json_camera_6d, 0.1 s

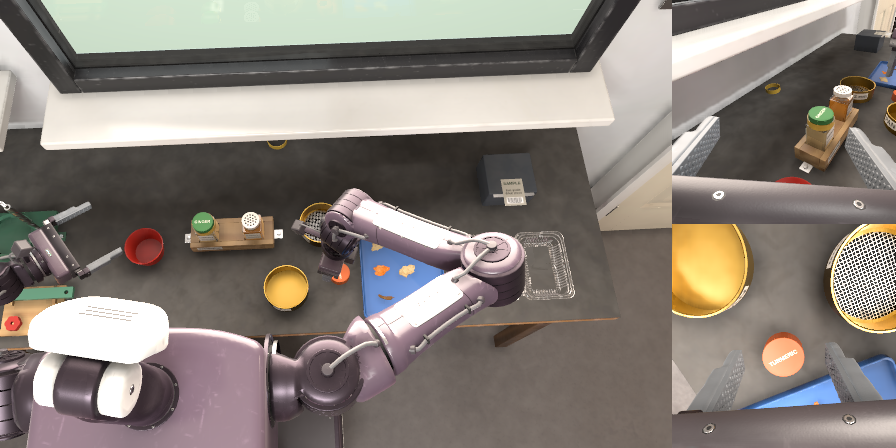R -10 87 1281, -9 33 94, 29 -89 34, 70. L -491 13 1158, 74 -49 46, 60 79 -14, 110. Base. Camera 1309, 0 -36 -93
{"right": {"position": [-0.010, 0.087, 1.281], "rotation": [-0.954, -0.300, 0.011, 0.286, -0.894, 0.344], "gripper": 0.070}, "left": {"position": [-0.491, 0.013, 1.158], "rotation": [0.293, -0.376, -0.879, 0.601, 0.787, -0.136], "gripper": 0.110}, "base": [0.000, 0.000, 0.000]}

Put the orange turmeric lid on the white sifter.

{"right": {"position": [0.011, 0.099, 1.286], "rotation": [-0.958, -0.271, 0.093, 0.286, -0.894, 0.344], "gripper": 0.070}, "left": {"position": [-0.491, 0.013, 1.158], "rotation": [0.293, -0.375, -0.879, 0.601, 0.788, -0.135], "gripper": 0.110}, "base": [0.000, 0.000, 0.000]}
